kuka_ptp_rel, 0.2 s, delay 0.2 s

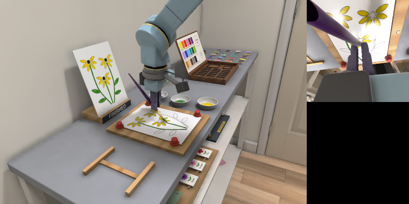R joints -34 47 -24 93 12 48 -13, 603 179 69, 7 -1 -100, 0 -100 1, 7. Torso joints 504. Camera 304 664 355, 48 -76 -44, -86 -51 -5

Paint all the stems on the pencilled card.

PTP_REL {A1 -0.49, A2 0.57, A3 -1.21, A4 -0.86, A5 0.95, A6 0.96, A7 -1.17}
GRIP(0.1)
